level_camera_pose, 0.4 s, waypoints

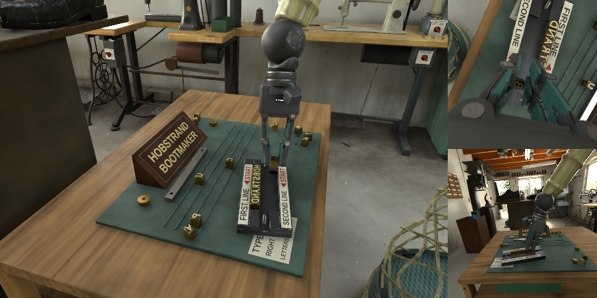R 107 343 560, -5 94 -34, -99 0 13, 17. Base. Camera 432, 0 50 86, 100 0 0
R527586390495594466401500513017 B500500500

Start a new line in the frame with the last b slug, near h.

R527590390496594466401500513011
